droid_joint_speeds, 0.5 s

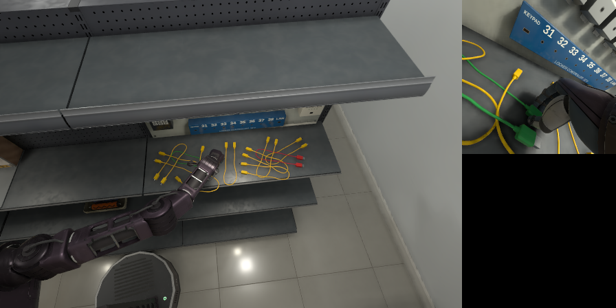R joints 77 89 -107 55 124 -26 -15, 377 -679 1063, 10 4 -99, 83 -55 6, 13, tips 13 23 104, 18 49 105, 3 48 105, -10 44 102, -23 45 92. Torso joints 836. Base. Camera -131 -629 2001, 48 -13 -87, -27 -96 -1

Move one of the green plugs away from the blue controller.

[0.07, 0.07, 0.07, 0.09, -0.24, -0.07, 0.17, 1.00, 0.000, 0.000, 0.000, 0.000, 0.000, 0.000, 0.000, 0.000, 0.000, 0.000, 0.000, 0.000, 0.000, 0.000, 0.000, 0.000, 0.000, 0.000, 0.000]
